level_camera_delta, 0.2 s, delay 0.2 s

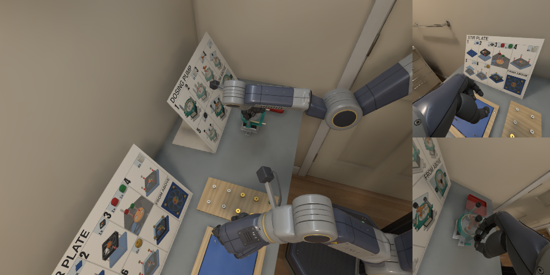R 98 703 606, 0 100 0, 66 -1 75, 11, tips 14 33 124, 24 61 126, 6 58 125, -10 42 56, -22 42 51. L -6 617 183, -22 88 42, 89 0 46, 15, tips 15 -26 124, 15 -68 125, 6 -43 74, -10 -40 66, -21 -39 59. Base. Camera 1635, -8 81 59, 100 9 0

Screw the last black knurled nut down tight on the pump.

R499500500499486500500t500499500i500501500m500501500r500500500l500500500 L500500500500500500499t500500500i500501500m500500500r500500500l500500500 B500500500
